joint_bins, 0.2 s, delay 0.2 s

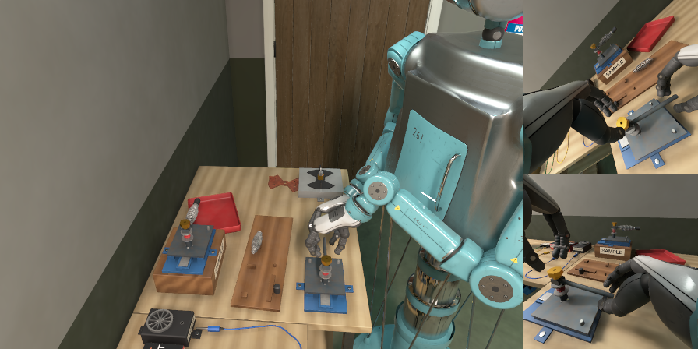R joints -25 32 -35 119 -44 -35 114, 296 -125 76, 36 56 -74, 90 -43 11, 24, tips 15 28 124, 24 66 125, 6 66 125. L joints 10 4 -53 116 -14 -87 35, 335 -22 138, 0 0 -100, -96 28 0, 33, tips 15 -23 124, 24 -71 126, 6 -70 125. Torso joints 431. Base. Camera 657 649 825, -20 -82 -53, -97 25 -3

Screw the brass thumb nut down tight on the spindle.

128 128 128 128 128 128 128 34 128 129 128 128 127 128 128 126 128 128 128 128 128 128 128 128 88 128 128 128 128 128 128 128 128 128 128 128 128 128
